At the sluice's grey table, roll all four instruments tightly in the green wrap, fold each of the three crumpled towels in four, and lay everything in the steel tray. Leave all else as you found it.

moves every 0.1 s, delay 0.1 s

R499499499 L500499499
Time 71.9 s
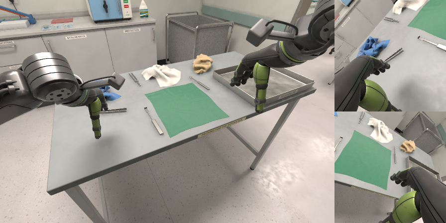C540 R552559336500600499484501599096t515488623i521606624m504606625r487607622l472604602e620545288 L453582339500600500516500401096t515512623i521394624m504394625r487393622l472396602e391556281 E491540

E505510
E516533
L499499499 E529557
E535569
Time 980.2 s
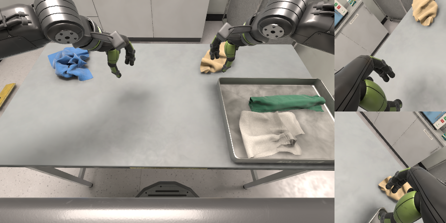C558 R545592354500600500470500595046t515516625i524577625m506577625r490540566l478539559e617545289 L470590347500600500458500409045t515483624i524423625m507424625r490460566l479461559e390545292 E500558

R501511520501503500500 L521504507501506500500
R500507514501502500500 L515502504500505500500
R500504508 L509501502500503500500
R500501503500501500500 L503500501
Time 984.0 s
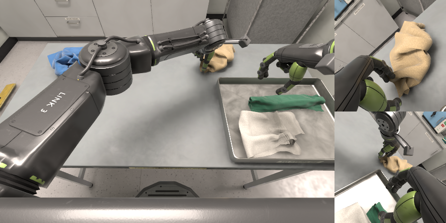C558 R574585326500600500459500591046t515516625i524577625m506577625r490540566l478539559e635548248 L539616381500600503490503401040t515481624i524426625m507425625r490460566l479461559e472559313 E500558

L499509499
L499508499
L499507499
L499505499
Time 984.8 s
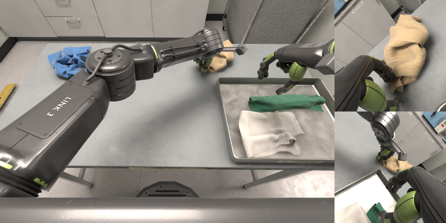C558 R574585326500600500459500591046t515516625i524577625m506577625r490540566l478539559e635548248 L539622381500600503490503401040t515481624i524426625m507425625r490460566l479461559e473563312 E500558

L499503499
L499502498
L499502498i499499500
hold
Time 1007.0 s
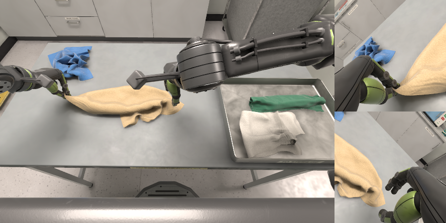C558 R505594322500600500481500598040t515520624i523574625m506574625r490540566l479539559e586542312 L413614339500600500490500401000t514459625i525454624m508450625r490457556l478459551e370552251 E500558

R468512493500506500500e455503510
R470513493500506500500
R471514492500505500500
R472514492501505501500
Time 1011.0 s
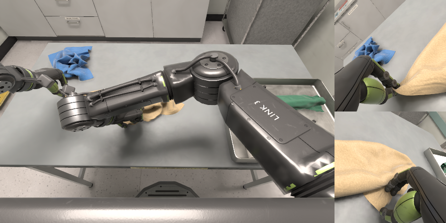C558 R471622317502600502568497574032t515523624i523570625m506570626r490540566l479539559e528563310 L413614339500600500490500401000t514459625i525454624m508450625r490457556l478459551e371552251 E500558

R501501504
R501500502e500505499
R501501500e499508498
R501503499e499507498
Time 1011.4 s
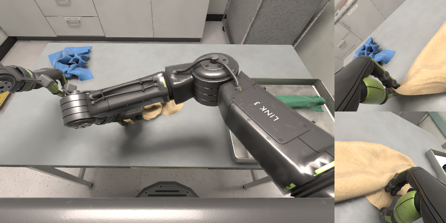C558 R471623319502600502567498574032t515523624i523570625m506570626r490540566l479539559e528564310 L413614339500600500490500401000t514459625i525454624m508450625r490457556l478459551e371551251 E500558

R501504499
R501503499
hold
hold
Rt500505500i500495500m500495500
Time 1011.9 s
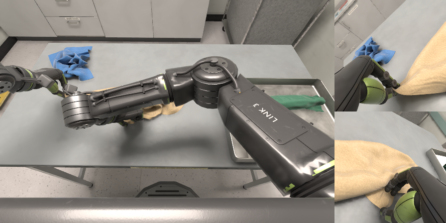C558 R471624319501600502567498574031t515524624i523570625m506570625r490540566l479539559e528566310 L413614339500600500490500401000t514459625i525454624m508450625r490457556l478459551e370551251 E500558

hold
R502503499i500495500m500495500
Rt501506500i500495500m500495500
Ri500495500m500495500
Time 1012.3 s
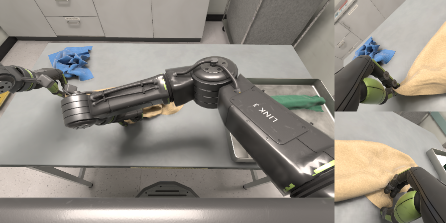C558 R471624319501600502567498574025t515525625i524565625m506565625r490540566l479539559e528566310 L413614339500600500490500401000t514459625i525454624m508450625r490457556l478459551e371552251 E500558

Rt500506500i500494500m500495500
Rt500507500i500494500m500495500
Rt500508499i500494500m500495500
Rt500509499i500494500m500495500
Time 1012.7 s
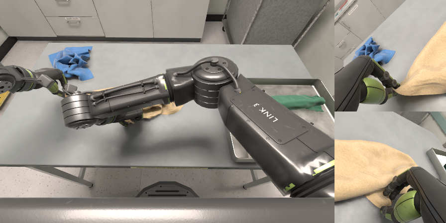C558 R471624319501600502567498574018t515526625i524559626m506559625r490540566l479539559e528566310 L413614339500600500490500401000t514459625i525454624m508450625r490457556l478459551e371552252 E500558

Rt500510499i500494500m500495500
Ri500493499m500495500
Rt500508499i500493499m500495500
Rt500509499i500494498m500495500
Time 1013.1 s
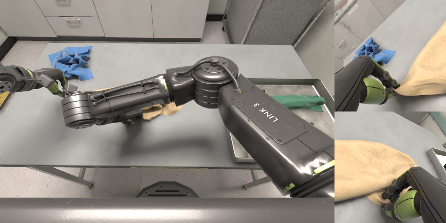C558 R471624319501600502567498574006t515532625i524552626m506553626r490540566l479539559e528566310 L413614339500600500490500401000t514459625i525454624m508450625r490457556l478459551e370552252 E500558

Rm500495499
Rt501509499m500496500
R502504500t502511497i499497499m500496498
Rt503522492i497493497m499491495r500500498l500500498
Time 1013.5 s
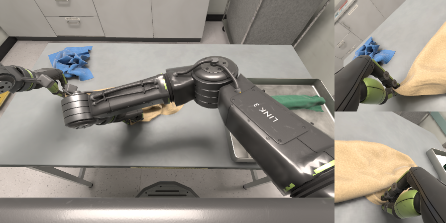C558 R471624319501600502567498574000t514534626i524546624m506549626r490540566l479539559e528566310 L413614339500600500490500401000t514459625i525454624m508450625r490457556l478459551e370552252 E500558

Rt504533486i495489495m498487492r500500497l501500497
Rt504534485i495487494m498486492
Ri494488494r500500497l501501497
Rr500500497
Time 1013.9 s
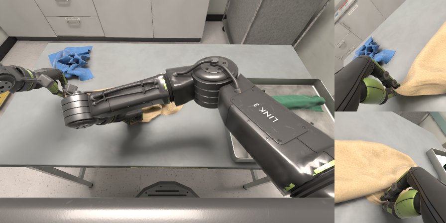C558 R471624319501600502567498574000t514536625i523546624m507548625r490540563l479539557e528566310 L413614339500600500490500401000t514459625i525454624m508450625r490457556l478459551e370551252 E500558

Ri496488494l500500498
Rr500500497l500500498
Rl500500498
Rr500501497l500501498
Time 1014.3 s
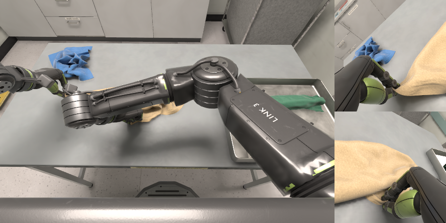C558 R471624319501600502567498574000t514537625i523546624m507548625r490540560l479540554e528566310 L413614339500600500490500401000t514459625i525454624m508450625r490457556l478459551e370551251 E500558

Rl500501498
hold
Rr499501499l500501499
Rl500501499
Rr500501499
Rr500501499
hold
Rr500501499
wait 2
R502500498
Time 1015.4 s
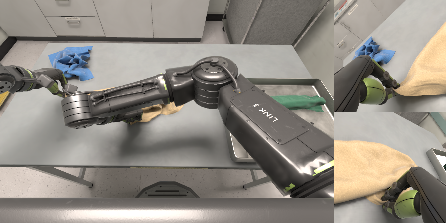C558 R471624319501600502567498574000t514537625i523547624m507548625r490543556l478542551e528566310 L413614339500600500490500401000t514459625i525454624m508450625r490457556l478459551e370551251 E500558

R502497496e497495500
R501493495e495492500
R500491495e495490500
R501490495e495491500
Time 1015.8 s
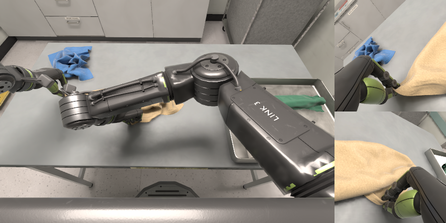C558 R471622318502600502568497574000t514537625i523547625m507548625r490543556l478542551e528564309 L413614339500600500490500401000t514459625i525454624m508450625r490457556l478459551e371551251 E500558

R501490495e496491500
R501490496e496491500
R501492496e497491500
R501495497
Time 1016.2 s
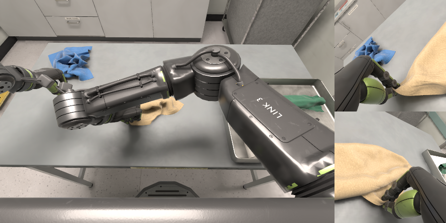C558 R471619316502600502568497574000t514537625i523547625m507548625r490543556l478542551e527560310 L413614339500600500490500401000t514459625i525454624m508450625r490457556l478459551e370551251 E500558

hold
hold
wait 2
R503495499500499500500 L503495498
R505490499500498500500 L505490497
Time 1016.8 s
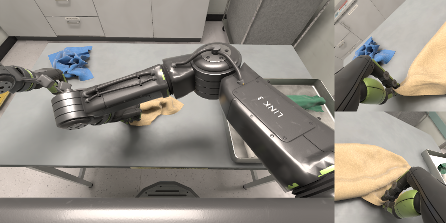C558 R471618316502600502567497574000t514537625i523547625m507548625r490543556l478542551e527559310 L413614339500600500490500401000t514459625i525454624m508450625r490457556l478459551e371551251 E500558

R509483500500496500500e509486505 L508483496
R512476500500493501500e514481507 L511478494
R515470500499491501500e518477508 L514472492
R518467500499490500500e521475507 L516469491e500498499
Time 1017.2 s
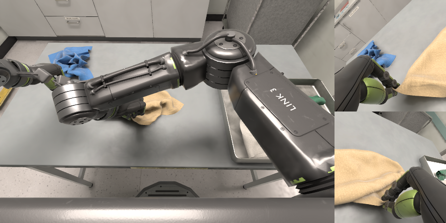C558 R475610316501600502561498579000t514537625i523547625m507548625r490543556l478542551e532554312 L417606337500600500490500401000t514459625i525454624m508450625r490457556l478459551e370551251 E500558

R519466500499490500500e522472505 L516467491e500496502
R518465500500490501500e524463503 L516466491e501494505
R518464500500490501500e524454499 L517466491e502493505
R519463499499489500500e525450494 L517466490
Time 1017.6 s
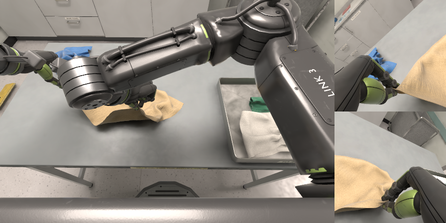C558 R483595316500600501548499588000t513537625i523547624m507549626r490543556l478542551e542540315 L423592333500600500490500401000t514459625i525454624m508450625r490457556l478459551e370549251 E500558

R520462497499490500500e526447488 L518464489
R520461496500491500500e527445482 L519463488
R521460496500491500500e529453481 L519463488
R521460497500491500500e532469485 L519463488
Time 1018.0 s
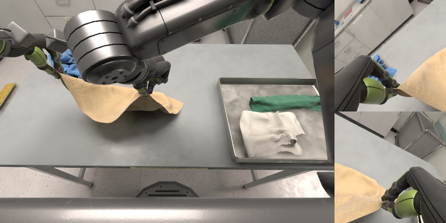C558 R491579316500600501535499594000t513537625i523547624m507549626r490543556l478542551e554517310 L431576329500600500490501401000t514459625i525454624m508450625r490457556l478459551e371545255 E500558

R521460497500491500500e533479486 L519463488
R521461497500490500500e533476480 L519463488499500501500
R521461496500490500500e533477479 L519463487
R521460495500491500500 L519462487
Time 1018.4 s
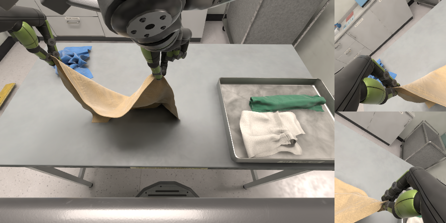C558 R500562315500600500521500598000t513537625i523547624m507549626r490543556l478542551e569505302 L439561324500600500490500401000t514459625i525454624m508450625r490457556l478459551e374540263 E500558

R520460495500491500500 L518462488
R519460495500491500500 L517462488
R517459494500492500500 L515460488
R516459493500492499500 L514459488e513474510
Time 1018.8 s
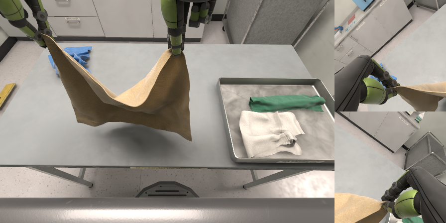C558 R508545313500600500508500600000t513537625i522547624m507549626r490543556l478542551e582500295 L446544319500600500490500401000t514459625i525454624m508450625r490457556l478459551e378531271 E500558

R515459492500492499500 L513459488
R514459492500492500500e515493484 L513459487
R514459492500492500500e515488478 L513459488e515470501
R514460492500492500500e513488478 L512460488e514467493
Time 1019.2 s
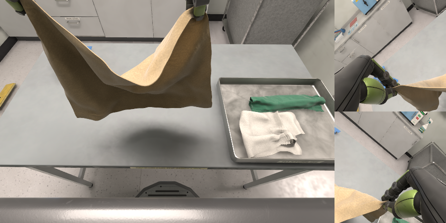C558 R514527311500600500496500600000t513537625i522547624m507549626r490543556l478542551e589497289 L451527314500600500490500401000t514459625i525454624m508450625r490457556l478459551e385519275 E500558

R512464492501493500500 L511464489e513468488
R510470493501494500500 L510469491e511473487
R507478495500495500500 L507478494e509481491
R505486498e503496492 L504487496
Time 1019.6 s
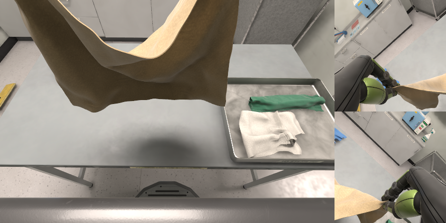C558 R518512308500600501486500599000t513537625i522547624m507549626r490543556l478542551e593494282 L455512310500600500490500401000t514459625i525454624m508450625r490457556l478459551e390506271 E500558

R502494500500499500500e502496493 L502494498
R500498499
hold
hold
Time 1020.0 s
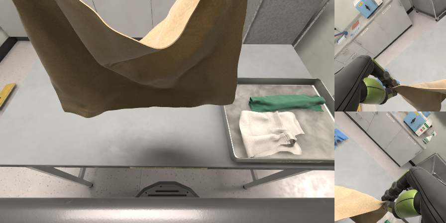C558 R519510308500600500484500599000t513537625i522547624m507549626r490543556l478542551e594492280 L456510310500600500490500401000t514459625i525454624m508450625r490457556l478459551e392503270 E500558

hold
hold
hold
hold
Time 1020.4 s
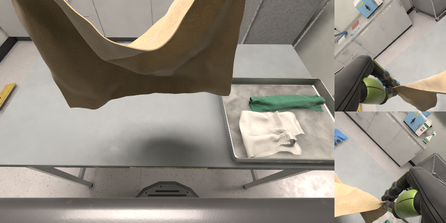C558 R519510308500600500484500599000t513537625i522547624m507549626r490543556l478542551e594492280 L456510310500600500490500401000t514459625i525454624m508450625r490457556l478459551e392503270 E500558

hold
hold
hold
hold
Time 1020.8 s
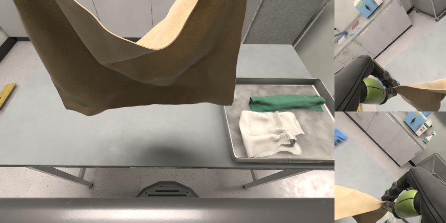C558 R519510308500600500484500599000t513537625i522547624m507549626r490543556l478542551e594492280 L456510310500600500490500401000t514459625i525454624m508450625r490457556l478459551e392503270 E500558

hold
hold
hold
hold
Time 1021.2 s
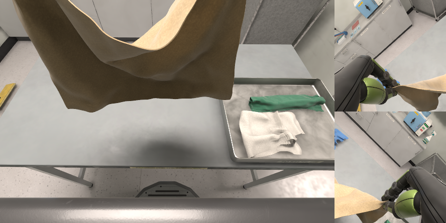C558 R519510308500600500484500599000t513537625i522547624m507549626r490543556l478542551e594492280 L456510310500600500490500401000t514459625i525454624m508450625r490457556l478459551e392503270 E500558

hold
hold
hold
hold
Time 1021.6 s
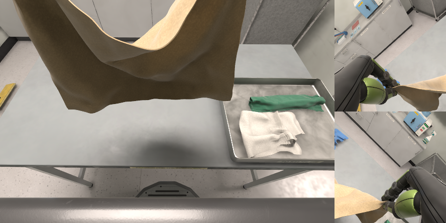C558 R519510308500600500484500599000t513537625i522547624m507549626r490543556l478542551e594492280 L456510310500600500490500401000t514459625i525454624m508450625r490457556l478459551e392503270 E500558

hold
hold
R501502499 L499501499
R502505499 L497504499
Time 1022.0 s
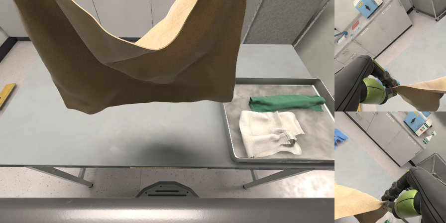C558 R519510308500600500484500599000t513537625i522547624m507549626r490543556l478542551e594492280 L456510310500600500490500401000t514459625i525454624m508450625r490457556l478459551e392503270 E500558

R503510500 L495510500
R503514500 L493514500
R503518499 L491518499
R504520499500501500500 L490520499
